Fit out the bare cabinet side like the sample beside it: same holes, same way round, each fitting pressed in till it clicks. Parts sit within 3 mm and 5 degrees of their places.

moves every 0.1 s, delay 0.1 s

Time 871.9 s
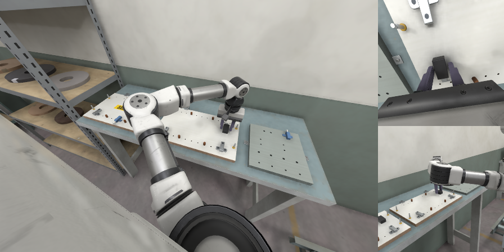C546 R546622362500600500406500534036e464561322 E528546

R500497499
R500491499
R502484499
R506480499
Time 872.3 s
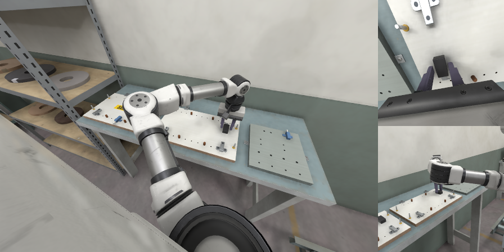C546 R546620362500600500406500534036e464560322 E528546

R514483498
R525490496
R536497495
R546500493
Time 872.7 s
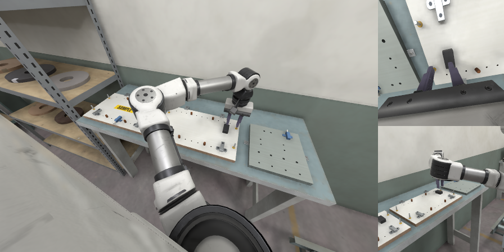C546 R554613361500600500406500534036e469556324 E528546

R553501492
R555500492
R555500492
R556500492e550503508
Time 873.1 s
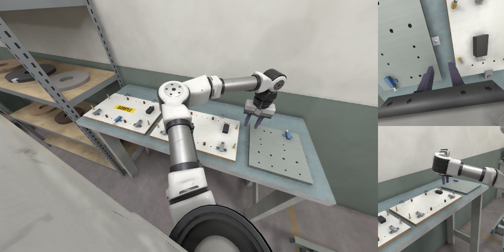C546 R576614357500600500406500534036e487556330 E528546

R556500492e552505506
R555501492e551504502
R553501492e551504499
R551500492
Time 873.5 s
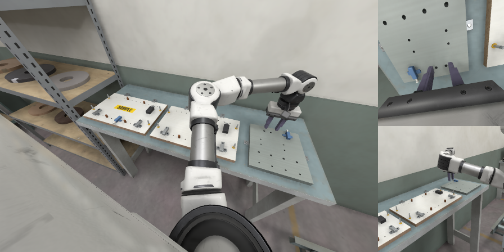C546 R599614354500600499406500534036e509557332 E528546

R545502493
R536507495
R525513497
R516516498
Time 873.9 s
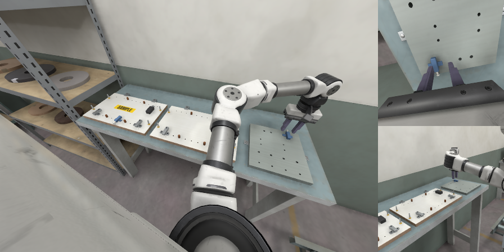C546 R617615351500600500406500534036e527559330 E528546

R509516499
R503513500
R500509500
R500505500
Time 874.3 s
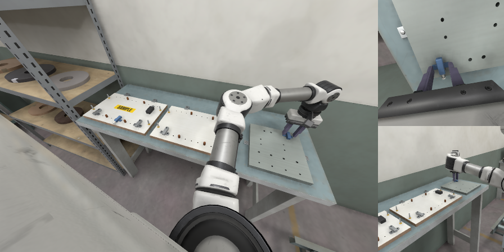C546 R620622351500600500406500534036e532563329 E528546

hold
R500501499
hold
R500500500
